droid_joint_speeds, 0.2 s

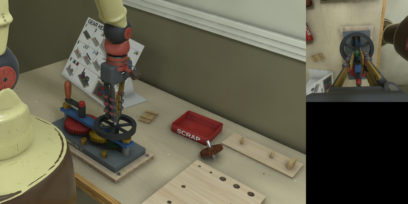R joints 3 3 42 109 0 25 -86, 453 -24 178, 0 0 -100, -99 12 0, 20. Torso joints 382. Base. Camera -412 -665 823, 76 44 -48, 54 -84 8

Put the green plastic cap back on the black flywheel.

[0.00, 0.00, 0.00, -0.01, 0.00, 0.01, 0.00, 0.91, 0.000, 0.000, 0.000, 0.00]
